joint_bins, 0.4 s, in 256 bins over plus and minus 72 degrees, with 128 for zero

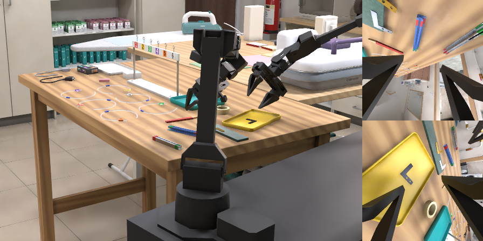R joints 34 12 107 57 40 10, 404 -110 74, 12 72 -68, 21 66 73, 66. L joints 57 14 96 -44 65 86, 412 166 105, 63 20 -75, -23 97 7, 66. Camera -806 1333 580, 70 -64 -30, -67 -74 1

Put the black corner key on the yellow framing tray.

127 115 128 116 136 142 254 128 128 128 128 128 128 255
